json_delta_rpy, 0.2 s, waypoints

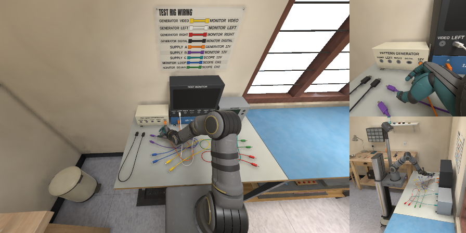R 517 236 63, 13 72 -68, 98 -18 -1, 20, tips 13 17 104, 12 62 105, 6 37 62. Base. Head -3 45. Camera 21 155 718, 71 -4 -71, -5 -100 0

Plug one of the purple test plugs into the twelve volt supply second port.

{"arm": {"position": {"x": 0.6, "y": 1.1, "z": -1.9}, "rotation": {"roll": 0.1, "pitch": -0.1, "yaw": -0.1}, "thumb": {"thumb_x": -0.1, "thumb_y": 0.0, "thumb_z": 0.0}, "index": {"index_x": -0.1, "index_y": -0.3, "index_z": 0.0}, "middle": {"middle_x": 0.0, "middle_y": 0.1, "middle_z": 0.2}}, "head": {"pan": -0.1, "tilt": 0.0}}
